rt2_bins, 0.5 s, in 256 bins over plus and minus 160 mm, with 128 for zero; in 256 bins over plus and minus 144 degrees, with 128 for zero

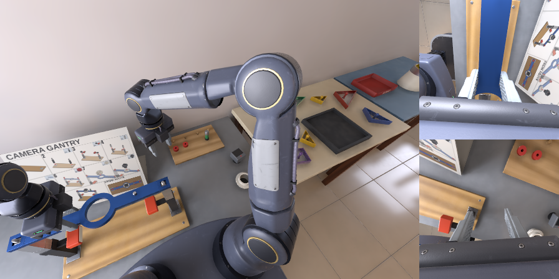R 441 -20 262, 0 0 -100, 43 -91 0, 52. L 305 264 259, 0 0 -100, 100 0 0, 36. Base. Camera 41 -30 759, 57 -25 -78, -41 -91 0

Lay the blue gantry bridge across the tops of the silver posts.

0 128 128 128 128 128 128 134 128 129 125 128 128 128 143 128 128 128
